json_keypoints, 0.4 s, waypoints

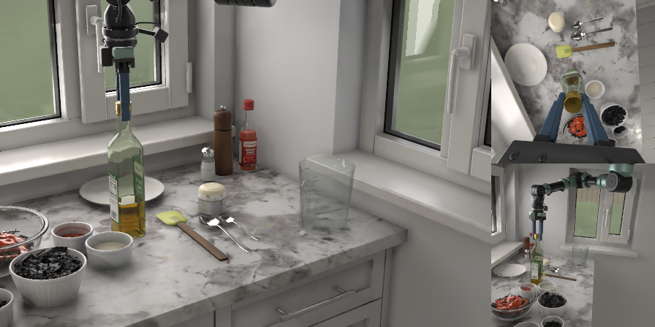R 335 282 271, 0 0 -100, -90 -43 0, 31. Camera -1191 -171 710, 94 12 -33, 14 -99 1
{"arm": {"points": [334.8, 282.2, 390.9, 358.0, 293.0, 270.9, 311.7, 270.9, 271.0]}}

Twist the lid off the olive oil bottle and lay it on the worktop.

{"arm": {"points": [334.9, 282.1, 376.9, 344.3, 287.1, 256.9, 325.5, 276.8, 256.9]}}
